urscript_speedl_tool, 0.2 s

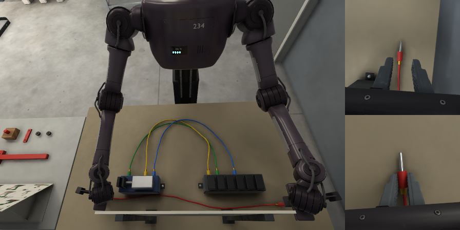R -383 902 89, -37 93 2, 5 0 100, 14. L 414 779 52, 35 94 0, 0 0 -100, 29. Base. Camera 922, -5 86 50, 100 6 0

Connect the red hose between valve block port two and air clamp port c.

speedl(in_tool([0.000, 0.000, 0.000, 0.00, 0.00, 0.00]), a=5) # right
rq_move(254) # right
speedl(in_tool([-0.038, -0.004, 0.128, -0.02, 0.11, -0.05]), a=5) # left
rq_move(187) # left
set_base([0.000, 0.000, 0.00])
